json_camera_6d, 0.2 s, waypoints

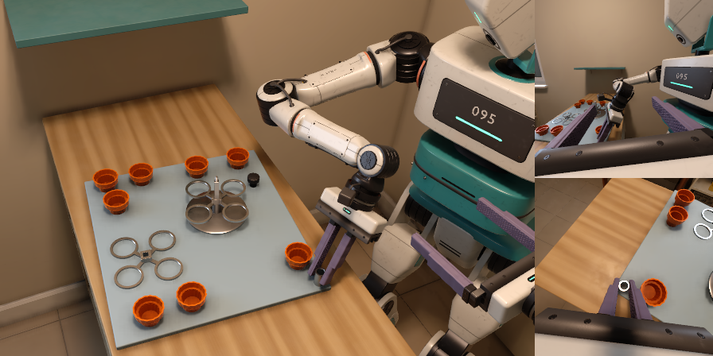R 106 192 1099, -38 87 32, -70 -50 51, 21. L 297 75 880, -49 -54 68, 87 -39 31, 128. Camera 901, 5 -75 -66
{"right": {"position": [0.106, 0.192, 1.099], "rotation": [-0.606, 0.030, -0.795, -0.698, -0.501, 0.512], "gripper": 0.021}, "left": {"position": [0.297, 0.075, 0.880], "rotation": [-0.100, -0.744, -0.660, 0.866, -0.392, 0.311], "gripper": 0.128}}

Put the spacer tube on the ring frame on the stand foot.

{"right": {"position": [0.101, 0.170, 1.088], "rotation": [-0.608, 0.028, -0.793, -0.695, -0.503, 0.515], "gripper": 0.000}, "left": {"position": [0.297, 0.075, 0.880], "rotation": [-0.100, -0.744, -0.660, 0.865, -0.393, 0.312], "gripper": 0.128}}
